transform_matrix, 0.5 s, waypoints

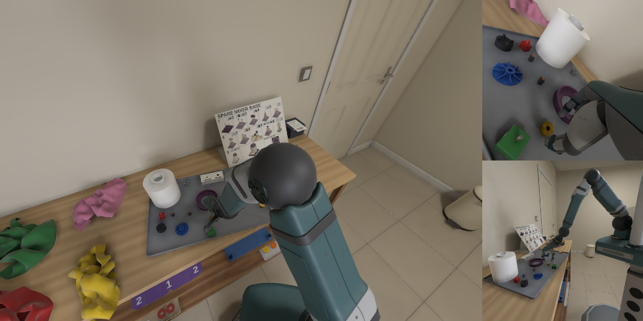R 380 393 47, 1 2 -100, 65 76 2, 23, tips 15 20 124, 15 73 126, 6 44 74. Base. Camera 19 190 780, 69 15 -71, 21 -98 0
matrix: -0.756 0.654 0.014 0.380 0.655 0.756 0.016 0.393 0.000 0.021 -1.000 0.047; gripper: 0.023; thumb: 0.015 0.020 0.124; index: 0.015 0.073 0.126; middle: 0.006 0.044 0.074
base: 0.000 0.000 0.000

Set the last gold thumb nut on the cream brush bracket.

matrix: -0.756 0.654 0.014 0.379 0.654 0.756 0.019 0.396 0.001 0.024 -1.000 0.020; thumb: 0.016 0.021 0.125; index: 0.015 0.074 0.126
